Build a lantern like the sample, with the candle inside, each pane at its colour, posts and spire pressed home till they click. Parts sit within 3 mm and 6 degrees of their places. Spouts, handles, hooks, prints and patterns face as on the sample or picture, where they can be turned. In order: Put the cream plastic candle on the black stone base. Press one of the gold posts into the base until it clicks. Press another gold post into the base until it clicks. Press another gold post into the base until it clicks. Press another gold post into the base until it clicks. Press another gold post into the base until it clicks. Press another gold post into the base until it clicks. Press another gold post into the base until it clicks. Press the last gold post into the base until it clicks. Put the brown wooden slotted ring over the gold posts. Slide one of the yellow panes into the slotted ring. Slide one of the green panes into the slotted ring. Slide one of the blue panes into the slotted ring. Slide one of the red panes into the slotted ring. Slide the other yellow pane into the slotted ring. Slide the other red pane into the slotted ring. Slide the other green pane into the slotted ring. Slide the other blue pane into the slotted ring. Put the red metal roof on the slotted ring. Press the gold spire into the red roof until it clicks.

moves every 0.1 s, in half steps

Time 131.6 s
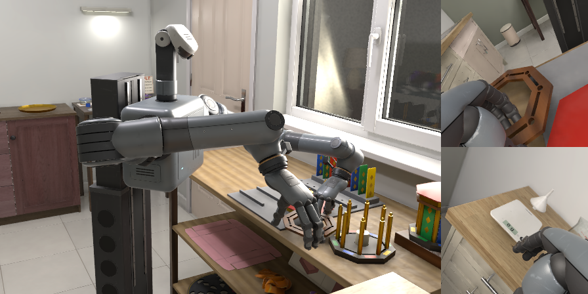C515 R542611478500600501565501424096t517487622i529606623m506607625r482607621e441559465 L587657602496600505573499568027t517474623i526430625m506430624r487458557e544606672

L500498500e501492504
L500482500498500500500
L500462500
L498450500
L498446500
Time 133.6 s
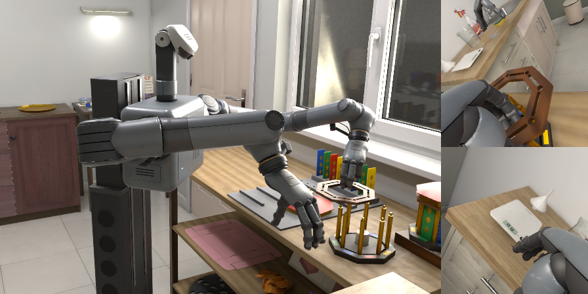C515 R542611478500600501565501424096t517487622i529606623m506607625r482607621e441559465 L602623587495600500530502595027t517474623i526430625m506430624r486458556e551594667

L537500464498464498500
L532510469498466498500
L523520477498472498500
L510530488498484498500
L502534498
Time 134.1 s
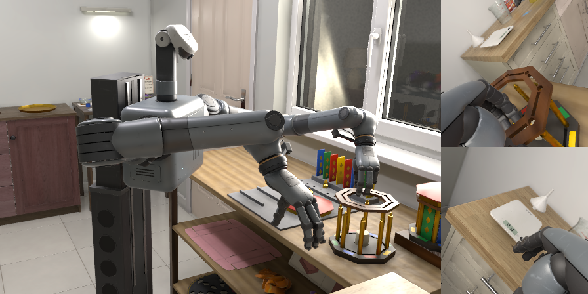C515 R542611478500600501565501424096t517487622i529606623m506607625r482607621e441559465 L609627579496600498503503600027t517474623i526430625m506430624r486458556e551596664

L500524500
hold
hold
hold
L498504502500500498500
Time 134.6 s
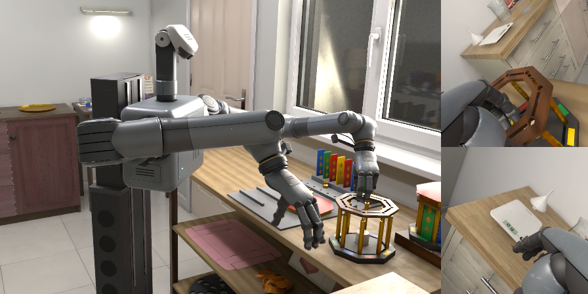C515 R542611478500600501565501424096t517487622i529606623m506607625r482607621e441559465 L609630579497600497503503600027t517474623i526430625m506430624r486458556e551597664

L499510504
L500518502
L500520500
L500514500
hold
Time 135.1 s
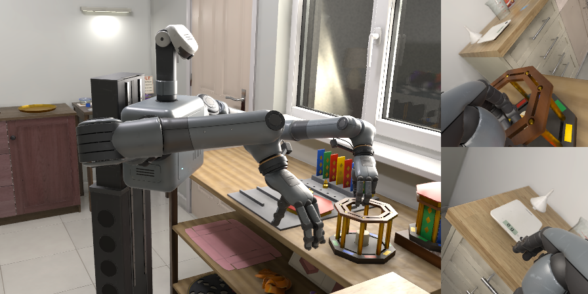C515 R542611478500600501565501424096t517487622i529606623m506607625r482607621e441559465 L609634580497600497503503600027t517474623i526430625m506430624r486458556e550599665

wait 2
L500502500t501491498i500505499m500504499
Lt499500500i500501500m500501500
Lt500501500i500499500m500499500
Lt500501500i500498500m500498500
Lt500501500i500498500m500498500
Lt500502500i500497500m500497500
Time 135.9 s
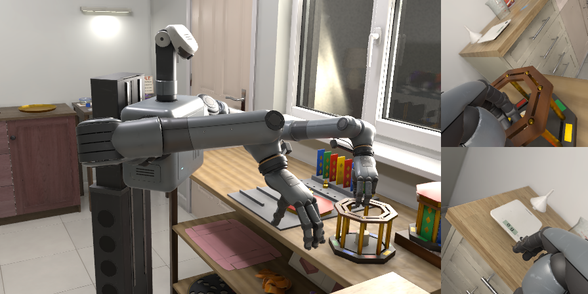C515 R542611478500600501565501424096t517487622i529606623m506607625r482607621e441559465 L609634580497600497503503600032t517476624i526428625m506428624r486458556e550599665

Lt500509500i501493500m500493500r500501504
Lt500508500i501495500m500495500r500501505
Lr500501505
Li500499500m500499500r500501506
L498498500r500501505
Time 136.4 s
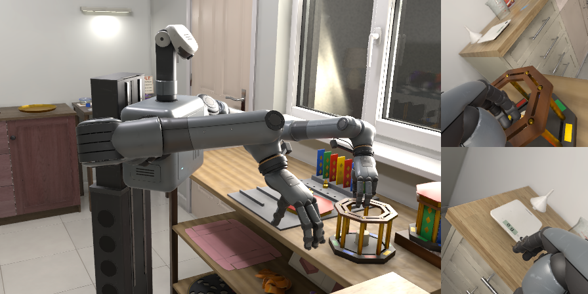C515 R542611478500600501565501424096t517487622i529606623m506607625r482607621e441559465 L609634580497600497503503600046t516484624i526422625m506422625r487459563e550599665

L498482500
L500466502t500496500i500503500m500503500r500500502
L503460508500498500500t500491500i499509500m500508500
L509464519500496500500t500488500i499512500m500512500
L521474546500492500500t500495500i500505500m500505500e493480525
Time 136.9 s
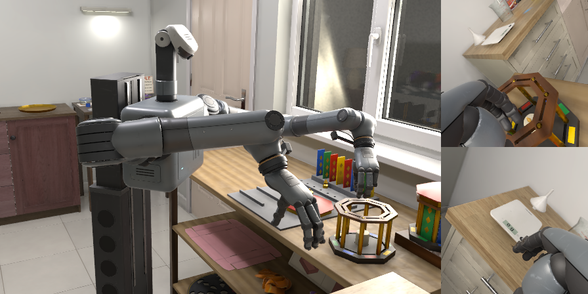C515 R542611478500600501565501424096t517487622i529606623m506607625r482607621e441559465 L610627582497600497502503600031t516477624i526430625m506430625r487460567e551596666

L532482572498486498500t501495499i500503499m500502499r500500499
L539488587496482499500t500499500i500503500m500502500r500500501
L542494595498482498500t500497500i500504500m500504500r500500501
L544494597498482498500t500499500i500501500m500501500r500500501
L544494595498480498500t501493499i500503499m500503499r500500498
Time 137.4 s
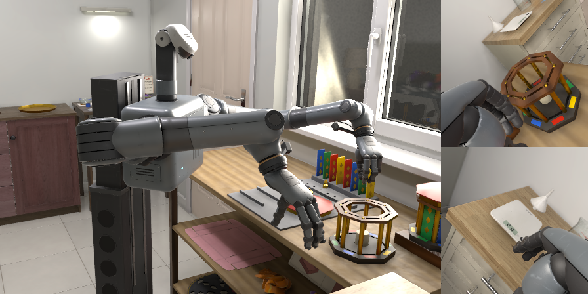C515 R542611478500600501565501424096t517487622i529606623m506607625r482607621e441559465 L621623605499600495486505599021t517472623i525435625m506434624r487460567e546593676

L544494595498480498500t500499500i500501500m500502500r500500499
L544494597498480498500t500498500i500502500m500501500
L544494597498482498500t500492498i500505499m500504499r500500498e496482515
L544494597498482498500t500499500i500501500m500501500r500500501
L544492595498480498500t500503501i500498501m500499501r500500501
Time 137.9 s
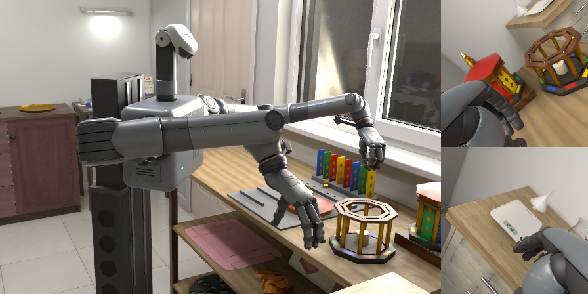C515 R542611478500600501565501424096t517487622i529606623m506607625r482607621e441559465 L634622630502600492469508595010t517465622i525439624m506438624r487460565e544589681

L542494595498480498500i500497501m500498501
L539500587500482498500
L532508572500486498500
L523516547500490500500
L512520525500494500500
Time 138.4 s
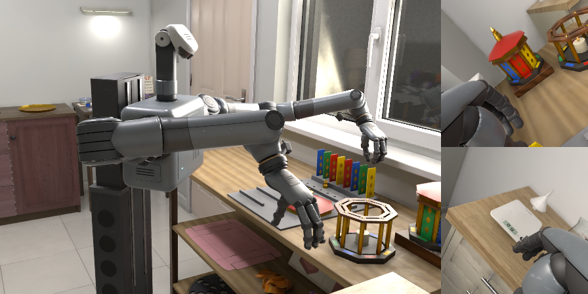C515 R542611478500600501565501424096t517487622i529606623m506607625r482607621e441559465 L643623651504599490455510589018t517470624i525436625m506436625r487460567e546587679

L503516508
L500506502
hold
hold
L502516498500498500500
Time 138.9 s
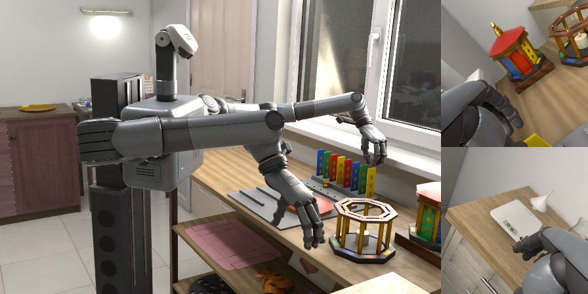C515 R542611478500600501565501424096t517487622i529606623m506607625r482607621e441559465 L644625652504599491454510588018t517470624i525436625m506436625r487460567e546588678

L502532498500496500500
L502534498
L502526498t500496500i500504500m500503500
L500516498t500494500i499506500m500505500
L500506498t500494500i499506500m500505500
